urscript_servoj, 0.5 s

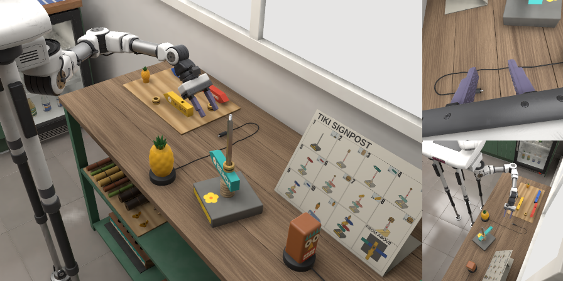R joints -43 84 87 115 83 50 16, 688 -274 156, 8 -72 -69, -100 -10 -1, 50. Torso joints 671. Base. Camera -100 -1319 1035, 48 63 -61, 80 -60 1
servoj([-0.7453, 1.4734, 1.5109, 2.0123, 1.4469, 0.8773, 0.2762])
rq_move(139)
set_torso([0.671])
set_base([0.000, 0.000, 0.0000])

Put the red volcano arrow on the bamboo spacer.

servoj([-0.8688, 1.3920, 1.4800, 1.7948, 1.2581, 1.0477, 0.6977])
set_base([0.000, 0.000, 0.0001])
